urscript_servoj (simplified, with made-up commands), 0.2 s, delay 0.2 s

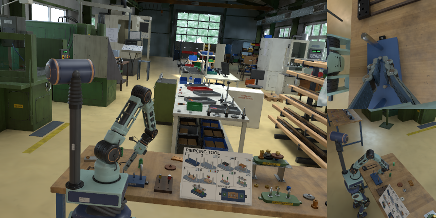R joints 41 33 17 117 13 60 -129, 340 -55 90, -26 50 -82, 96 15 -22, 9. Torso joints 399. Base. Camera -1385 -309 906, 97 3 -23, 4 -100 8
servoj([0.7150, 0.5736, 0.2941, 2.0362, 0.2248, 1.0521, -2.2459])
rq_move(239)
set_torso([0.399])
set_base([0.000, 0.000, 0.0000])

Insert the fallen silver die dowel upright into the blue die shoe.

servoj([0.8094, 0.5550, 0.3677, 2.0911, 0.2346, 0.9701, -2.5638])
rq_move(255)
set_base([0.000, 0.000, -0.0001])
